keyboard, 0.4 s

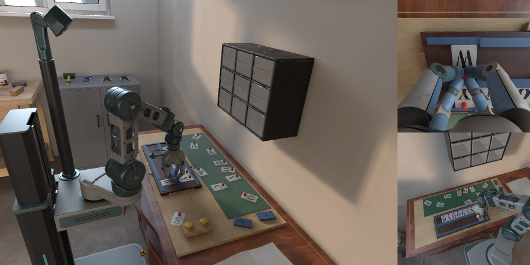R -89 724 1017, 0 100 -1, 40 1 92, 8, tips 0 -12 158, 14 0 157, 0 15 158, -13 0 158. Base. Camera 775, 2 43 90, 100 -4 0

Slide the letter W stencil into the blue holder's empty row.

> z22 thumb 0 -13 0 index 12 0 0 middle 0 12 0 ring -12 0 0
